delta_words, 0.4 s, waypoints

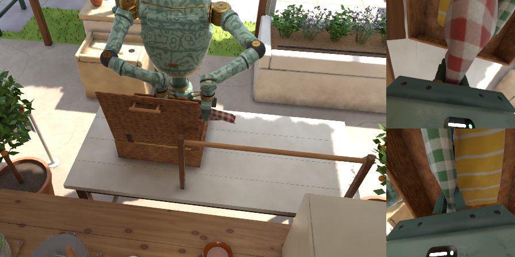R -153 1329 1374, 8 100 0, -15 1 -99, 18. L 61 1249 1246, -2 100 -5, 13 5 99, 19. Base. Camera 1474, 0 73 68, 100 0 0

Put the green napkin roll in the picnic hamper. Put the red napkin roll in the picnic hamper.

R down 53 near 2 tipaway 1 tipleft 1 close 8 L right 0 close 19 B500500500
